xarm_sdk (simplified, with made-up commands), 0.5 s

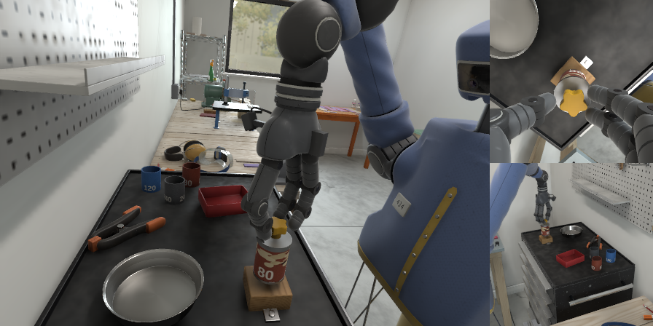R 562 175 152, 0 1 -100, -77 -64 0, 37, tips 0 -31 177, 15 29 178, -15 29 178. Camera 685 534 385, -16 -92 -36, -99 13 10
arm.set_servo_cartesian([561.9, 174.9, 151.6, -179.7, 0.3, -50.3])
arm.set_gripper_position(207)
arm.move_thumb(0.0, -30.6, 176.8)
arm.move_index(15.2, 28.9, 178.0)
arm.move_middle(-15.2, 29.1, 177.9)

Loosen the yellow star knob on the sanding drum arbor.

arm.set_servo_cartesian([562.7, 173.6, 150.9, -180.1, 0.4, -109.6])
arm.set_gripper_position(205)
arm.move_thumb(0.0, -30.7, 176.7)
arm.move_index(15.2, 28.2, 177.8)
arm.move_middle(-15.2, 29.2, 177.9)
